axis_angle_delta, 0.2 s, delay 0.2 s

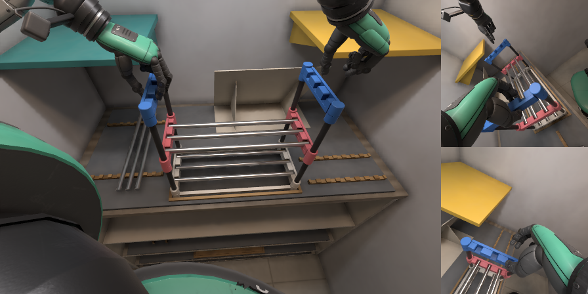R 539 -14 418, 24 10 -97, 46 -89 2, 34, tips 15 22 125, 24 71 125, 6 71 125, -10 40 66, -21 39 59. L 349 340 372, 6 1 -100, -49 87 -2, 18, tips 15 -30 124, 24 -63 125, 6 -63 126, -10 -43 56, -22 -41 51. Base. Head 26 49. Camera 72 34 624, 59 29 -75, 44 -90 0

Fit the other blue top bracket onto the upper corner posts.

right position: 0.0 0.0 0.0; gripper: 3.4; thumb: 0.0 0.0 0.0; index: 0.0 0.0 0.0; middle: 0.0 0.0 0.0; ring: 0.0 0.0 -0.1; little: 0.0 0.0 0.0
left position: 0.0 0.0 -0.2; rotation: -0.41 0.81 0.42 0.9; gripper: 0.3; thumb: 0.2 -1.7 -0.6; index: -0.1 0.8 -0.2; middle: -0.1 0.9 -0.4; ring: 0.0 0.0 0.0; little: 0.1 0.0 0.0
base: 0.0 0.0 0.0
